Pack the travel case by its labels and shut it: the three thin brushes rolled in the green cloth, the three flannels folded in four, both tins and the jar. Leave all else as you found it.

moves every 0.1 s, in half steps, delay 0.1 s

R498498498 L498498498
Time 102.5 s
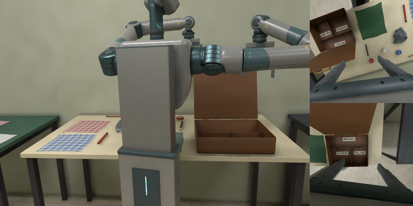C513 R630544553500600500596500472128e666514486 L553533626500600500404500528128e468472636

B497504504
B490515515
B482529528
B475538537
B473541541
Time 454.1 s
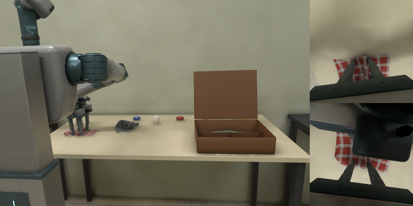C513 R369634612501600508599500487048e445534592 L372634634499600493599500487049e298549601

hold
hold
L500508496
R502504498500500500494 L500508496498500500495
hold
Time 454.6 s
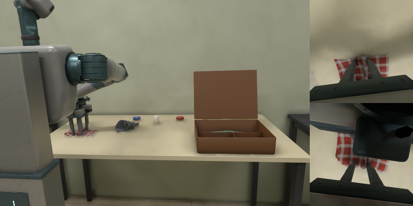C513 R369634612501600508599500487037e445534592 L372634634499600493599500487037e298549601

L500506496
hold
R502506498500500500494 L500508496500500500494
hold
R502504498 L500506496
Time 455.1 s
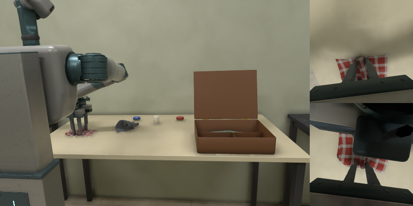C513 R369634612501600508599500487031e445534592 L372634634499600493599500487032e298549601

hold
R502504498500500500495 L500506496498500500494
L500508496
hold
L500506496
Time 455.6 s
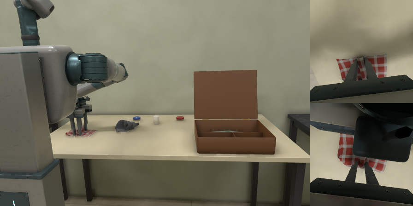C513 R369634612501600508599500487026e445534592 L372634634499600493599500488026e298549601

R502506498500500500494 L500506496500500500495
hold
R502504498 L500508496
hold
R502504498500500500494 L500506496498500500493
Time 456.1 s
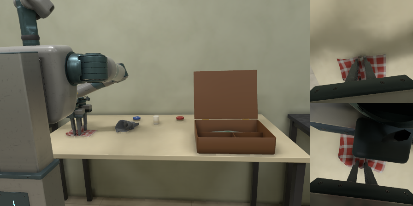C513 R369634612501600508599500487021e445534592 L372634634499600493599500488021e298549601

hold
R502506498
L500508496
R502504498500500500494 L500508496500500500496
L500506496
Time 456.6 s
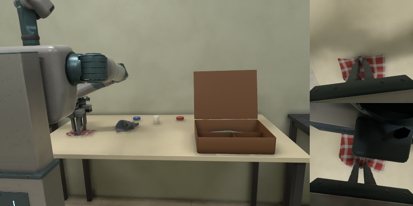C513 R369634612501600508599500487012e445534592 L372634634499600493599500488012e298549601

hold
R504506498
R504506498500500500496 L500508496500500500496
R504504498
L500508498
hold
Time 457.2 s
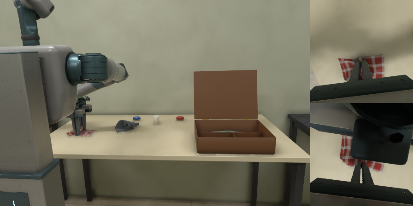C513 R369634612500600508599501487007e445534592 L372634634500600493599500488008e298549601

R502506498500500498497 L500506498500500500497
hold
R502504498
L498508496
L498508496500500502500
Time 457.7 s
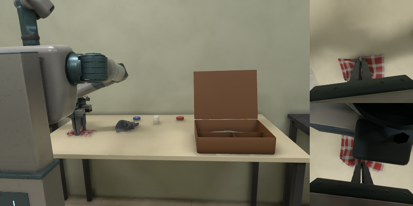C513 R369634612501600508599500487005e445534592 L372634634500600493599499488006e298549601

R502504498500500500504 L500508498500500502504
hold
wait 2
L498506496
hold
hold
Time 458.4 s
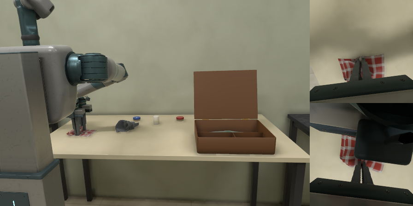C513 R369634612501600508599500487006e445534592 L372634634499600493599500488006e298549601

hold
R502494498 L498496498
R502480498 L498482498
R502462498 L500464498
R502444496 L500446498
R502430496 L500430496
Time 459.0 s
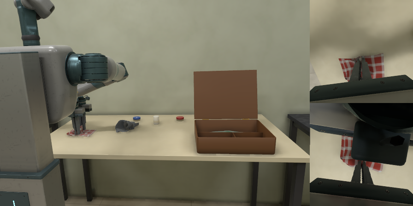C513 R369632613501600508599500487006e445532592 L371632634499600493599500488006e297548602

R499422494500498500500 L499420494
R497414494500498502500 L497414494498500502500
R493414487500498504500 L493414489499500506500
R481422472501500512500 L479424474500500514500
R467436457502500520500 L465436458502500520500
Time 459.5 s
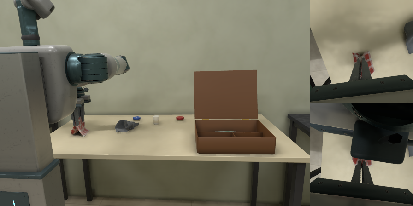C513 R368616612500600508599501488006e448522593 L371616633498600493599501488006e295539603

R453454443503500528500 L453454443503502528500
R447468435504498532500 L447468435504502532500
R442478430504498534500 L444478432502502534500
R444484430504498534500 L442484432502500534500e511464507
R444490432504498532500 L444490432504500534500e515454508
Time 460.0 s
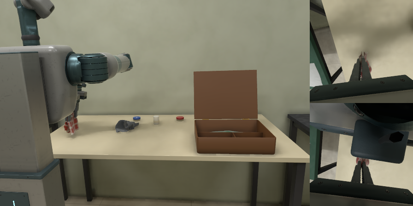C513 R359606601482598511597519489006e453520592 L361606622480598495597519487006e293532604

R449496435503498530504 L447494435504500532500e523448510
R453498439503498528500 L453498441503502530500e525448509
R458500444503498526500 L458500446501502526500e529448509
R464500452502500522500 L463502454502500522500e527456507
R469500459502500518500 L467502459502500520500e523470506
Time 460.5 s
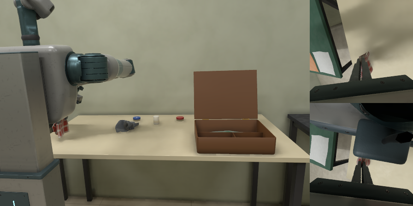C513 R348605588462591513591540491004e456529591 L350605609460591498591540487006e296521605

R474500465502500516500 L474502465502500516500e519488504
R479500472501498512500 L479500472501500512500e514498502
R488500481 L486500481501500508500
R495500489500500504500
hold
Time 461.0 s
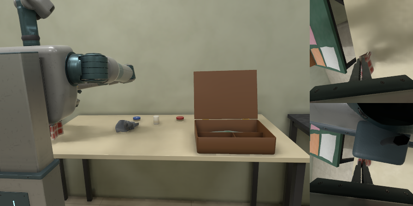C513 R343605581452587514587549492004e456536590 L345606603450587499586549487006e299517606

hold
R502498498
hold
hold
R500498498
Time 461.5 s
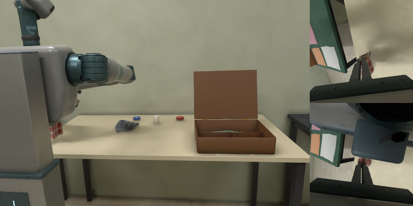C513 R342606581452586514586550491004e456536590 L344606602450586499586550487006e299517606

L502500498
hold
hold
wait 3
B500497500
B499492500
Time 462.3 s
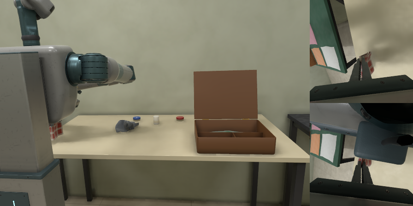C513 R342606581452586514586550491004e456536590 L345606602450586499586550487006e299518606

B499485500
L506496497500500502500 B499479500
B498473500
L504498500 B498468500
B498463500
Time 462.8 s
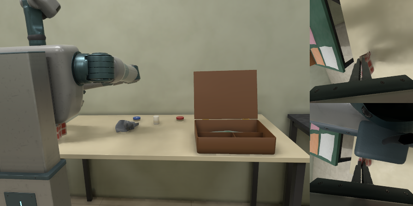C513 R353606579452586514586550491004e469536588 L355606600450586499586550487006e312518604

B497458500
B496453500
B496449500
B496445500
B496441500
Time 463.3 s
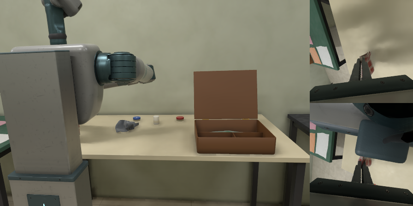C513 R374606575452586514586550491004e489536584 L377606596450586498586550487006e332518600

B496437500
B496434500
B495432500
B495430499
B495428499
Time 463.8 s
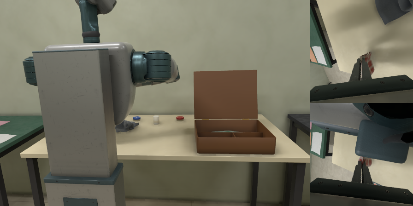C513 R409606568452586514586550491004e523536577 L411606590449586498586550487006e366518593

B495427500
B495427500
B495427500
B495428500
B495429500
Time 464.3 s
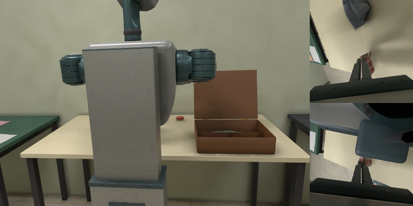C513 R448606560452586514586550491004e562536569 L451606582449586499586550487006e406518585

B495430500
B495432500
B496434500
B496437500
B496441500
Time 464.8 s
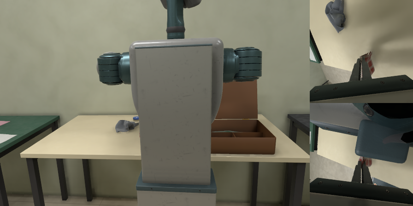C513 R486605553452586514586550491004e600536562 L488606574449586499586550487006e443518578

B496445500
B496449500
B497453500
B497458500
B497463500
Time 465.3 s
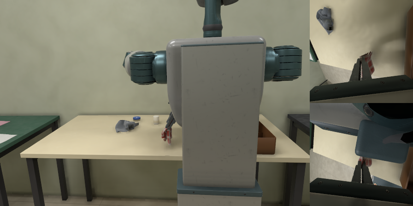C513 R517605547452586514586550491004e633536555 L520606568449586499586550487006e476518571

B498468500
B499474500
B499480500
B499486500
B499491500
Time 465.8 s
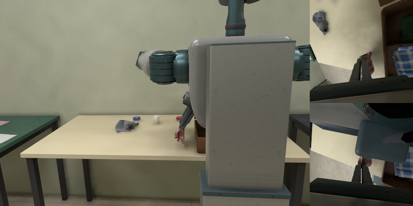C513 R531605544451586514586550491004e645536553 L534606565449586499586550487006e488518569

hold
hold
hold
hold
hold
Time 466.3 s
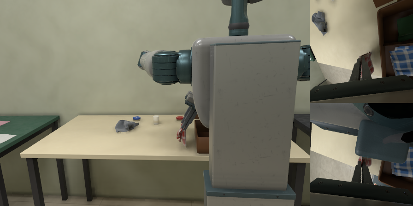C513 R533606543452586514586550491004e647536552 L535606565449586499586550487006e490518569

hold
hold
hold
hold
hold
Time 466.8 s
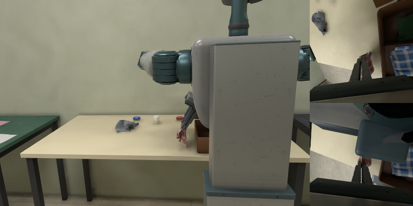C513 R533606543452586514586550491004e647536552 L535606565449586499586550487006e490518569

hold
hold
hold
hold
R512500497500500502500 L512498497500500502500e523494504
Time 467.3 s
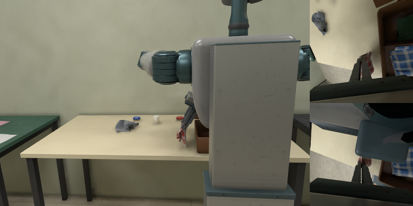C513 R533606544452586514586550491004e647536552 L535606565449586499586550487006e490518569

R523500493501500506500 L523500493501500506500e545488507
R535502492501500508500 L537500492501500508500e565482509
R543504491501500510500 L546502493503500510500e573488508
R547504493501500512500 L549500493503502510500
R549504491501498512500 L549502493501502510500
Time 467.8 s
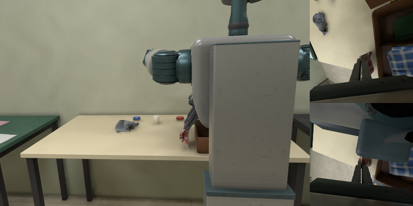C513 R538606543449585515584553491004e654539551 L540607564446584499584553487006e499515570

R551502490501498510500 L549500491501500510500
R551504490501500508500 L551502490501500510500e583498501
R551504490501500508500 L553504490501500508500e588484496
R551504490501500508500 L553504492503502508500e584488493
R553512490 L551510492e572504494
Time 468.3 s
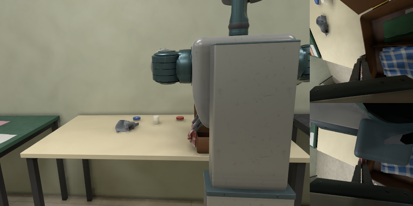C513 R548607542443580515580559492004e670542544 L551607563440580499580559487006e516515570

R549514493500500504500 L549512493500500504500
R546518493 L544516493
R539526492 L539526492500500502500
R533526492 L534526494
R530524495 L530524495
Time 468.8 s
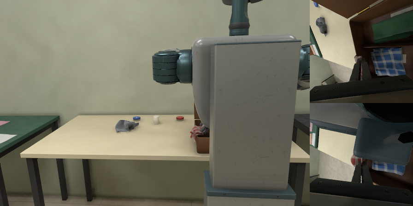C513 R559611540440579515579561493004e682545537 L562611561438578500578562488006e529517569

R524524495 L524524495
R517522494 L518522496
R511520495 L512518497
R508516497 L508514497
R504508498 L504510498
